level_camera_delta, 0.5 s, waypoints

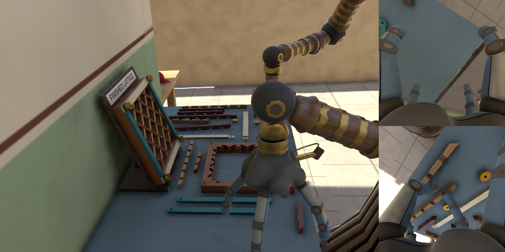R 304 670 1442, 0 100 0, -98 0 20, 21, tips 0 -20 179, 143 0 160, 0 20 179, -146 0 158. L 136 543 642, 0 100 0, 89 0 -46, 195, tips 0 110 179, 110 0 179, 0 -110 179, -110 0 179. Base. Camera 713, -4 42 91, 100 9 0

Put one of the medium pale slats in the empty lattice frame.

R499469537500501500507t500497500i503500497m500504500r500500500 L500500500 B500500500
